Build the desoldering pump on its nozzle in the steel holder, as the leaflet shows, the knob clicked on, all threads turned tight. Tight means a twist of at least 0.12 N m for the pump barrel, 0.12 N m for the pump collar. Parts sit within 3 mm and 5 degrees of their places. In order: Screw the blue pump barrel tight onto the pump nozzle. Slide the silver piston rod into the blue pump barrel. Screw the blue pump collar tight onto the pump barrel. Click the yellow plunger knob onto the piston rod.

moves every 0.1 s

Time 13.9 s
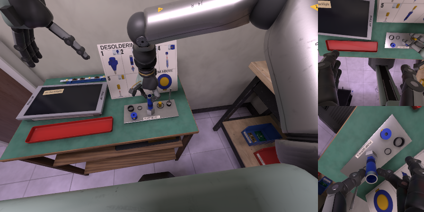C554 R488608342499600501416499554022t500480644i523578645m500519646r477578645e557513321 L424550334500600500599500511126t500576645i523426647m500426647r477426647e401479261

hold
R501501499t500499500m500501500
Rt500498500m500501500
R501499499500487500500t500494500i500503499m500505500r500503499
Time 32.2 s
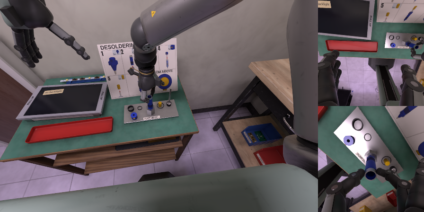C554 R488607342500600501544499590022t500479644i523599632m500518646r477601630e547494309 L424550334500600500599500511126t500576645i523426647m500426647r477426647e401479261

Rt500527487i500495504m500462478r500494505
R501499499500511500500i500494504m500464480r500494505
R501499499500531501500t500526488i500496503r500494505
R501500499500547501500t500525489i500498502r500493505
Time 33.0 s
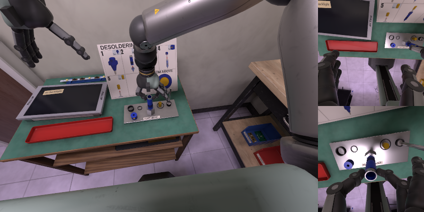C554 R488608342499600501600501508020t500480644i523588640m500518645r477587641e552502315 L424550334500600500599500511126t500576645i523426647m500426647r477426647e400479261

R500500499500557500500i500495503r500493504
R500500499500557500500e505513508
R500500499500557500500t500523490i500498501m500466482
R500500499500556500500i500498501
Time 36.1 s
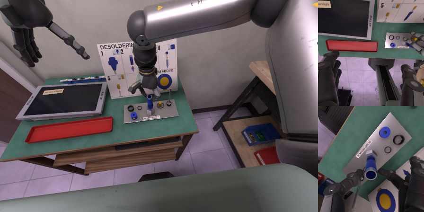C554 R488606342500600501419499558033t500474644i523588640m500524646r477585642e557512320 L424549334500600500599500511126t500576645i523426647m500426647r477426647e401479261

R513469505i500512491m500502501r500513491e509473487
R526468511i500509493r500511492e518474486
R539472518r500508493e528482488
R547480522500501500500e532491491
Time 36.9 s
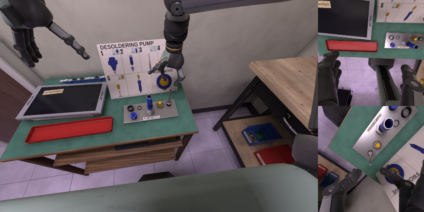C554 R513592354499600501420499559038t500471645i523602630m500527647r477602629e575502313 L424549334500600500599500511126t500576645i523426647m500426647r477426647e400479261

R502514500
hold
hold
hold
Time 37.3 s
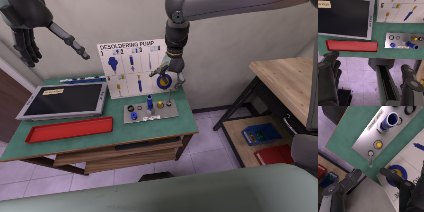C554 R514596354499600501420499559038t500471645i523602629m500527647r477602629e575504314 L424549334500600500599500511126t500576645i523426647m500426647r477426647e401479261

R501499499
hold
R501503499t500504500m500496500
R501510499t500505500m500494500
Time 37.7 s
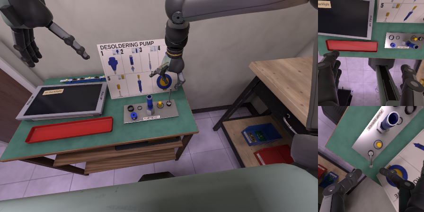C554 R514597354499600501420499559035t500472645i523602629m500525647r477602629e575504314 L424549334500600500599500511126t500576645i523426647m500426647r477426647e400479261

R500515499t500505500
R500517499t500503499m500495498
R500515500t500509498i500496503m500487496r500497503
R501511499t500501500i500501500m500499500r500501500
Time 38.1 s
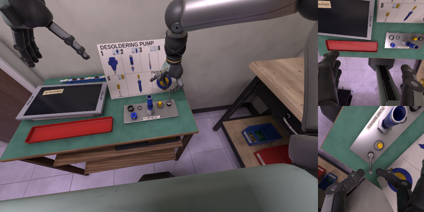C554 R514604355499600501420499559019t500479644i523600631m500515645r477601630e575508316 L424549334500600500599500511126t500576645i523426647m500426647r477426647e400479261

R501506499t500504499i500499501m500494499r500498502
Rt500498501i500502498m500506502r500501499
Rr500501499
hold
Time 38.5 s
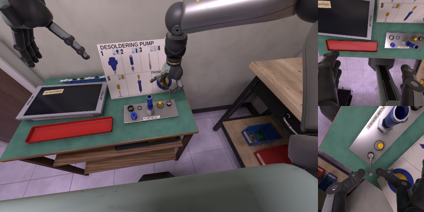C554 R514606355499600501420499559023t500478645i523602629m500519646r477600631e575509317 L424549334500600500599500511126t500576645i523426647m500426647r477426647e400479261

hold
hold
Rm500501500
R500499499
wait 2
Rr500502498
hold
Rt500502500m500498500
Rt500505500m500495500r500502498
R500500498
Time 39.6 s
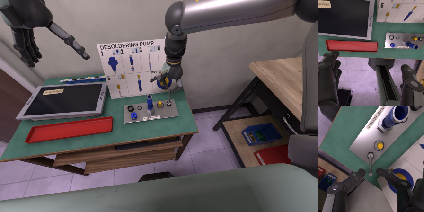C554 R514606355499600501420499559021t500480645i523602629m500518647r477600631e575509317 L424549334500600500599500511126t500576645i523426647m500426647r477426647e400479261

Rt500505500m500495500
R500499499t500505500m500495500
Rt500505500m500495500
Rt500505500m500495500
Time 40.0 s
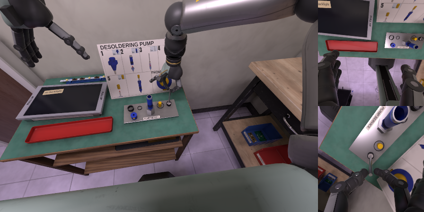C554 R514606355499600501420499559010t500485645i523602629m500513647r477600631e575509317 L424549334500600500599500511126t500576645i523426647m500426647r477426647e400479261

Rt500505500m500495500
Rt500505500m500495500
Rt500502499m500497498
Rt500505497i500499502m500491495r500500499
Rt500509496i500496503m500485493r500497502
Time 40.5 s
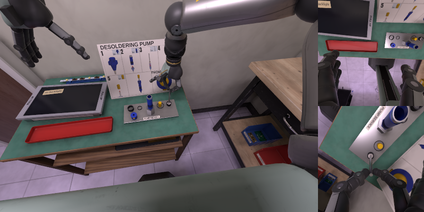C554 R514606355499600501420499559005t500488645i523602629m500510646r477599633e575509317 L424549334500600500599500511126t500576645i523426647m500426647r477426647e400479261

R501498499t500510496i500494505m500484493r500494505
R501490499i500494505r500495504
R500480498i500494505r500496503
R496468497i500493505r500496502e496482491
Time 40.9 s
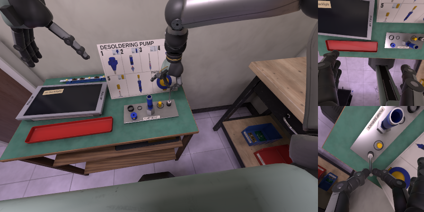C554 R514600354499600501420499559004t500488645i523595635m500510646r477592638e575507316 L424549334500600500599500511126t500576645i523426647m500426647r477426647e400479261

R491459495i500493505r500497502e491478489
R484456491501500500500i500493504r500498501e487478489
R477459488501500501500t500509496i500493504r500495503e483476487
R473460486i500493504r500496503e478473483
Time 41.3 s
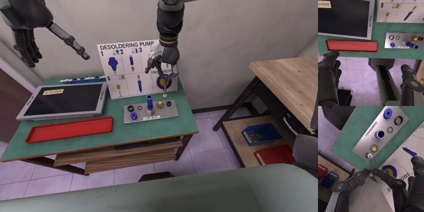C554 R506582351498600502419497559004t500488645i523586641m500510646r477587641e571497310 L424550334500600500599500511126t500576645i523426647m500426647r477426647e400479261

R472462484501500501500i500493504r500496502e478477485
R471465484i500493503e479482487
R471469485501500502500i500494503r500500499e477481484
R476479487r500498501e480486486
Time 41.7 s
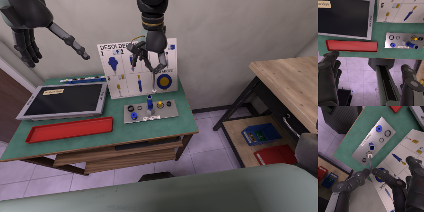C554 R493568344497600504419495559004t500489645i523579644m500510646r477584642e562487303 L424550334500600500599500511126t500576645i523426647m500426647r477426647e401479261

R481488489r500496502e485493493
R488501493
R495510496500500501500
R499509498r500497501
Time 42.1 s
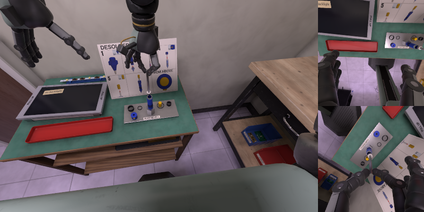C554 R488569342496600504420495559004t500489645i523578645m500510646r477581644e558486302 L424550334500600500599500511126t500576645i523426647m500426647r477426647e401479261

hold
hold
R501499498
R501500498
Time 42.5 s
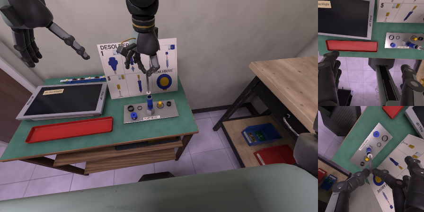C554 R488569342496600504420494559004t500489645i523578645m500510646r477578645e558487303 L424550334500600500599500511126t500576645i523426647m500426647r477426647e401479261

R502503497
R503505497
R503506497
R502506498
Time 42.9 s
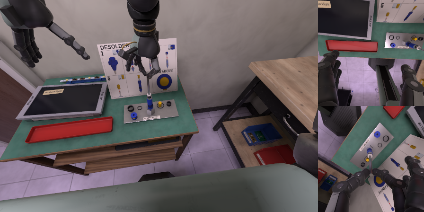C554 R489572341496600504420494559004t500489645i523578645m500510646r477578645e559488304 L424550334500600500599500511126t500576645i523426647m500426647r477426647e400479261

R501505499
R501505499
R501506499
R501506499
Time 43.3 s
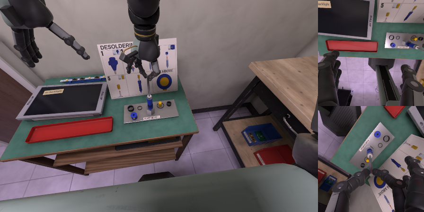C554 R489575341496600504420494559004t500489645i523578645m500510646r477578645e559489305 L424550334500600500599500511126t500576645i523426647m500426647r477426647e401479261

R501504499
hold
hold
hold
R501511499
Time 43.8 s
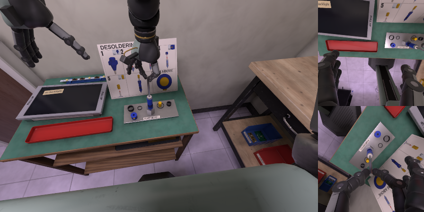C554 R489575341496600504420494559004t500489645i523578645m500510646r477578645e560490306 L424550334500600500599500511126t500576645i523426647m500426647r477426647e401479261

R501524499
R501530500499500500500e496514512
R501530500e495513511
R500524499499500500500
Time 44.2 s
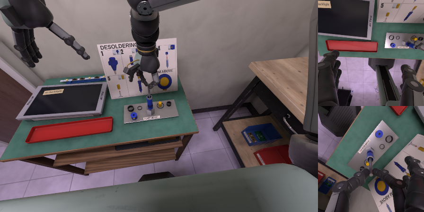C554 R488587341496600502419495559004t500489645i523578645m500510646r477578645e559495310 L424550334500600500599500511126t500576645i523426647m500426647r477426647e400479261

R501516499
R501507499
hold
R501500499
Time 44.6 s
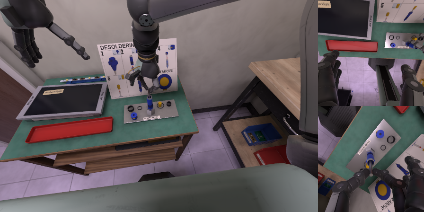C554 R488592341496600502420496559004t500489644i523578645m500510646r477578645e559497312 L424550334500600500599500511126t500576645i523426647m500426647r477426647e400479261

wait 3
Rt500505498m500492497
R501500499500499500500t500499500m500499500
Rm500501500
Rt500499500
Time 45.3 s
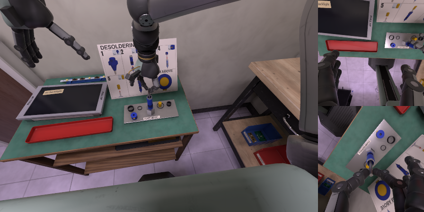C554 R488592341496600502419496559007t500487645i523578645m500512647r477578645e558497312 L424550334500600500599500511126t500576645i523426647m500426647r477426647e400479261

Rt500499500m500501500
R501498499t500499500
R501489499t500495500i500502499m500505500r500502499
R500481498500498500500t500491500i500513493m500509500r500512493
R495483494500492500500t500489500i500514492m500511500r500517491
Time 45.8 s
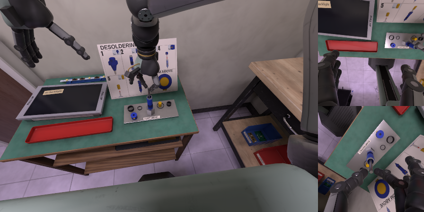C554 R488588341496600502418496558015t500483645i523581644m500516647r477581643e559495310 L424550334500600500599500511126t500576645i523426647m500426647r477426647e400479261

R488493489500484499500t500487500i500516490m500512500r500516490
R481506485500475499500t500487500i500513491m500512500r500512491e480497496
R477516482500467499500t500490500i500510493m500510500r500504496e475500498
R477522483500463499500i500507494m500506500e473504500
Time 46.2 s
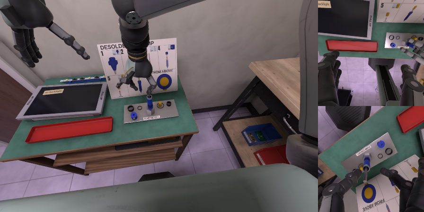C554 R481590336497600501404497526042t500470645i523599633m500529647r477595636e551494309 L424550334500600500599500511126t500576645i523426647m500426647r477426647e401479261

R477525484500461500500e472506500
R479527487501460500500i500502498
R482528491501459500500r500505496
R485530497501458499500
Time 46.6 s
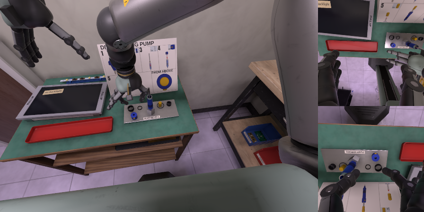C554 R471601330498600500406499467047t500467645i523602629m500532647r477595636e539496308 L424549334500600500599500511126t500576645i523426647m500426647r477426647e401479261

R488533502501460499500e472512500
R491536505500465500500r500504497e477517504
R494537506500472500500r500504496e485525511
R497532504501483501500r500504496e493529515
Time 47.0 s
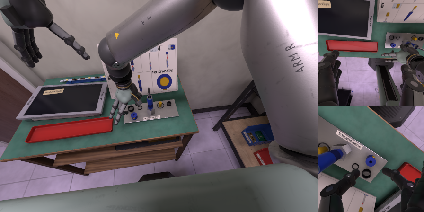C554 R467617332500600500435500424048t500467645i523602629m500532647r477599632e530504310 L424550334500600500599500511126t500576645i523426647m500426647r477426647e401479261

R500526501501493501500e498526514
R502514499e500516509
R501504499500500500500
hold
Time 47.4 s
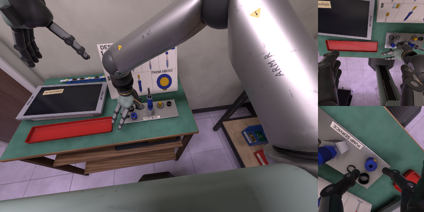C554 R466624333499600501440500420048t500467645i523602629m500532647r477602629e529511314 L424550334500600500599500511126t500576645i523426647m500426647r477426647e401479261

hold
R501506499e501511506
R501513499e502519510
R501517499
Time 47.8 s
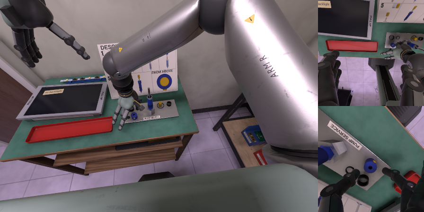C554 R466627333500600501440500420048t500467645i523602629m500532647r477602629e530515316 L424550334500600500599500511126t500576645i523426647m500426647r477426647e401479261

R501515499
R501512498
R501508498
R501504499500499501500
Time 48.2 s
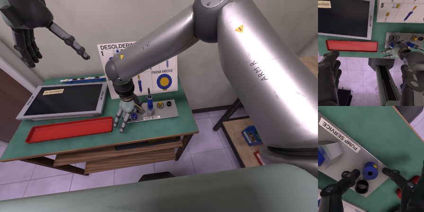C554 R466633333500600501440500420048t500467645i523602629m500532647r477602629e529519317 L424550334500600500599500511126t500576645i523426647m500426647r477426647e401479261

hold
hold
hold
R501499499t500502500m500498500
Rt500505500m500495500
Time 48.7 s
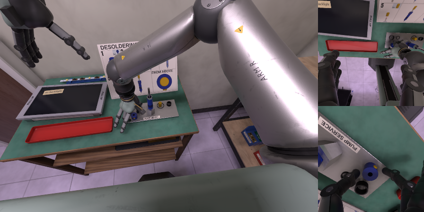C554 R466633333499600500440500420046t500467645i523602629m500531647r477602629e529519318 L424550334500600500599500511126t500576645i523426647m500426647r477426647e401479261

Rm500491500
R501499500t500505500m500495500
Rt500505500m500495500
Rt500505500m500496500
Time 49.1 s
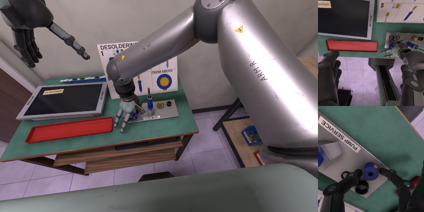C554 R466633333499600500440500420034t500473645i523602629m500524647r477602629e529519318 L424550334500600500599500511126t500576645i523426647m500426647r477426647e401479261

Rt500501500m500498500
Rt500507498i500498502m500489497r500498502
Rt500513495i500494505m500479492r500495504
Rt500517494i500494505m500475490r500494505
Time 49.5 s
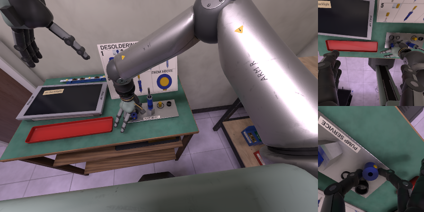C554 R466633333499600500440500420028t500475644i523599632m500521646r477599632e529519318 L424550334500600500599500511126t500576645i523426647m500426647r477426647e401479261

R501498499t500515495i500494505m500479492r500494505
R502488499t500514496i500494505m500480493r500494505
R503475500t500513496i500493505m500481493r500493505
R506461503500501500500t500512497i500493505m500482494r500493504
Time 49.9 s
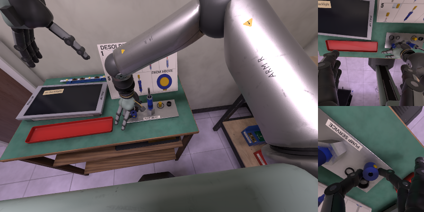C554 R467628333499600501440500420027t500476644i523593637m500521646r477593637e531516317 L424550334500600500599500511126t500576645i523426647m500426647r477426647e401479261

R510451505t500511497i500493504m500483494r500493504
R513446508500501500500t500510497i500493504m500484494r500493504e517467488
R515446509500502500500m500485495r500493504e518468486
R517446509t500509497i500494503m500486495r500493504e519471486
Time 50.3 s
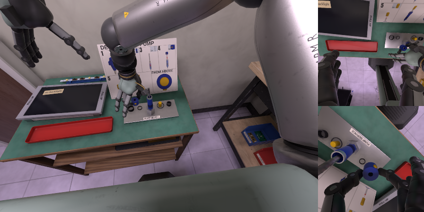C554 R471606336499600501439500421028t500476644i523585642m500521646r477585642e539502312 L424550334500600500599500511126t500576645i523426647m500426647r477426647e401479261

R519447509499502500500r500493503e518474486
R521448510499502500500t500509498i500495502
R523452510500502500500i500496502m500487496
R522463508
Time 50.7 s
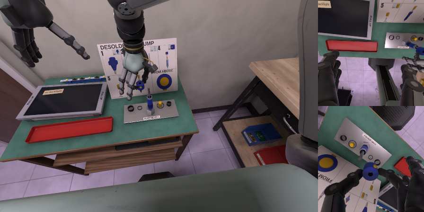C554 R480584341498600500437499422028t500475645i523580644m500521646r477578645e548491306 L424549334500600500599500511126t500576645i523426647m500426647r477426647e401479261

R521475506499501500500
R516494504
R510508502500501499500t500508498m500488496
R504509500m500489497
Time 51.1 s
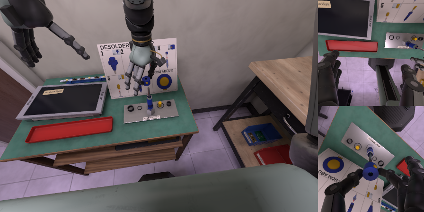C554 R486581343499600500436499423028t500475645i523578645m500521646r477578645e552489305 L424549334500600500599500511126t500576645i523426647m500426647r477426647e400479261

Rt500507498
Rm500490497
hold
R502500499t500506498m500491497
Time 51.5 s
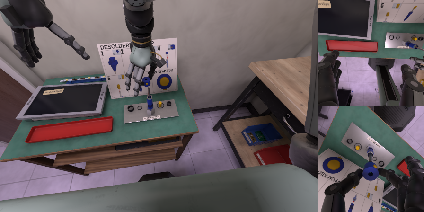C554 R486581343499600500436499423028t500475645i523578645m500521646r477578645e552489305 L424549334500600500599500511126t500576645i523426647m500426647r477426647e401479261

R503503497
R505506495
R505508494m500490497
R504509496
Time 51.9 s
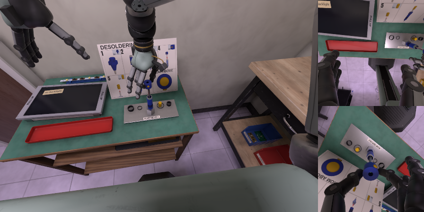C554 R488584341499600500436499423029t500475645i523578645m500521646r477578645e554490306 L424549334500600500599500511126t500576645i523426647m500426647r477426647e401479261

R502509498t500507498m500488496
R502509498t500508498
R501509499
R501508499e498503503
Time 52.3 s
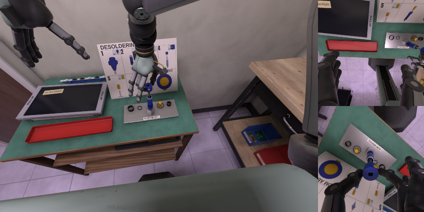C554 R488588341499600500436499423028t500475645i523578645m500521646r477578645e555492308 L424549334500600500599500511126t500576645i523426647m500426647r477426647e401479261

R501505499e498501501
hold
hold
hold
R501506499500501501500
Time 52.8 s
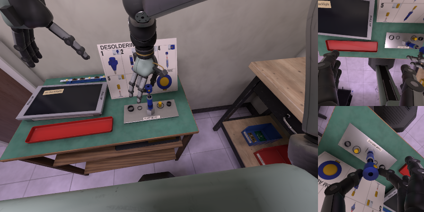C554 R488589341499600500436499423028t500475645i523578645m500521646r477578645e554492308 L424550334500600500599500511126t500576645i523426647m500426647r477426647e401479261

R501513499500503501500
R502517499500503500500
R501518499500503500500
R501515499
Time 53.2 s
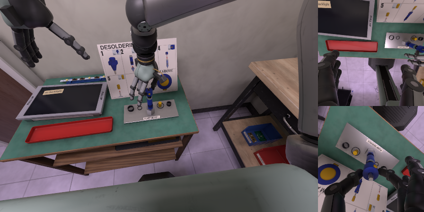C554 R488596341498600500433499426028t500475645i523578645m500521646r477578645e554496311 L424550334500600500599500511126t500576645i523426647m500426647r477426647e401479261

R501511499
R501505499
hold
hold
R501500499
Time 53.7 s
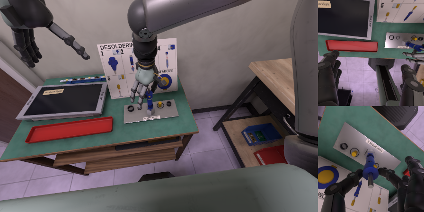C554 R488599341498600500432499426028t500475645i523578645m500521646r477578645e554498312 L424550334500600500599500511126t500576645i523426647m500426647r477426647e401479261

R501501499
R501503499
R501504499
R501503499
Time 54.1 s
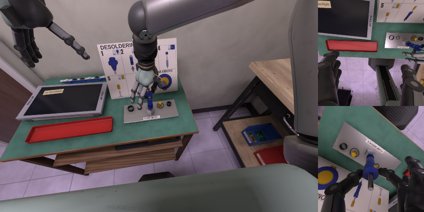C554 R488601341498600500432499427028t500476645i523578645m500521646r477578645e554499313 L424550334500600500599500511126t500576645i523426647m500426647r477426647e401479261

hold
hold
R501498499
R501494499
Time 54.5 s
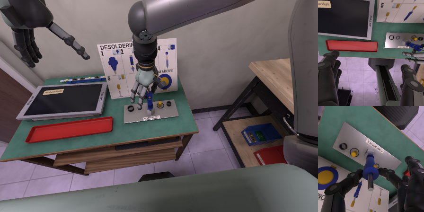C554 R488600341498600500432499426028t500476644i523578645m500521646r477578645e554499313 L424550334500600500599500511126t500576645i523426647m500426647r477426647e401479261

hold
R501497499
hold
hold
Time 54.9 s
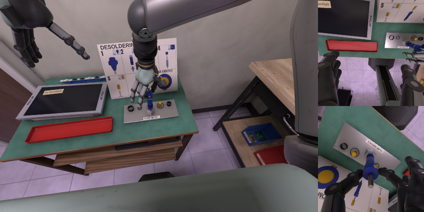C554 R488599341498600500432499426028t500476645i523578645m500521646r477578645e554498312 L424550334500600500599500511126t500576645i523426647m500426647r477426647e401479261

R501500500
R501501500
R501504499
R501505499
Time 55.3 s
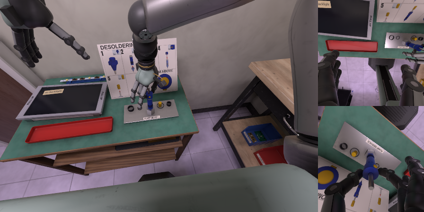C554 R488601342498600500432499426028t500476645i523578645m500521646r477578645e554499313 L424550334500600500599500511126t500576645i523426647m500426647r477426647e401479261

R501503499
hold
hold
R501500499
R501501499
